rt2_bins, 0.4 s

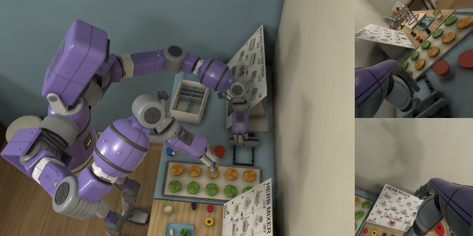R 520 -86 509, 0 0 -100, 100 0 0, 96, tips 15 -12 123, 21 106 124, 4 106 125, -13 107 122. L 573 296 79, 17 4 -98, -23 97 0, 13, tips 15 -33 125, 23 -60 126, 6 -61 126, -10 -40 66. Base. Camera 717 -549 1395, -27 53 -81, 93 35 -8

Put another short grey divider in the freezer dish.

0 128 128 128 128 128 128 0 128 128 128 128 128 128 128 128 128 128 128 128 128 131 114 109 124 126 220 128 128 128 128 128 128 128 128 128 128 128 128 128 128 128
